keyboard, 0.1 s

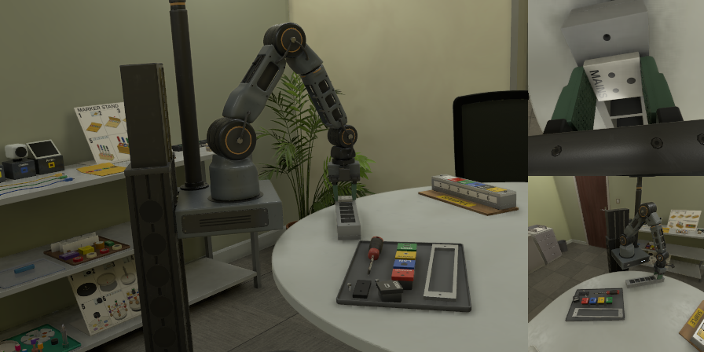R 224 425 1717, 1 100 0, 99 -1 -10, 43. Base. Camera 483, -1 20 98, 100 7 0

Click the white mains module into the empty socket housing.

> x11
